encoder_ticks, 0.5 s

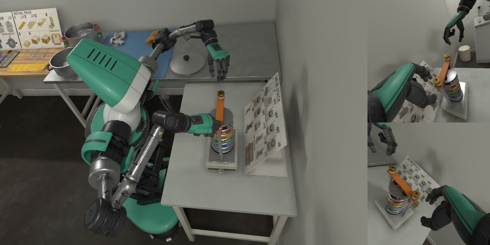R joints 139 62 -85 123 100 -70 46, 456 -99 369, 5 21 -98, 90 41 13, 42, tips 15 18 124, 24 75 125, 6 75 125, -10 40 66, -21 39 60. L joints 127 78 -80 111 128 -67 -7, 468 197 373, 0 -35 -94, -65 71 -27, 42, tips 15 -19 124, 24 -75 125, 6 -76 125, -10 -40 66, -22 -39 60. Torso joints 145. Base. Camera 593 -655 1113, -23 60 -76, 97 17 -16
3625,2759,1075,3450,3181,1253,2569,42,15,18,124,24,75,125,6,75,125,-10,40,66,-21,39,60,3488,2935,1137,3307,3501,1287,1970,42,15,-19,124,24,-75,125,6,-76,125,-10,-40,66,-22,-39,60,145,0,0,2048

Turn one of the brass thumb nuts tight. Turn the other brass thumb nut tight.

3580,3002,1127,3532,3300,1329,2425,42,15,19,124,24,76,126,6,75,125,-10,40,66,-22,39,59,3471,3228,1116,3443,3596,1477,2102,42,15,-19,124,24,-76,125,7,-76,125,-10,-40,66,-21,-39,60,142,0,0,2048
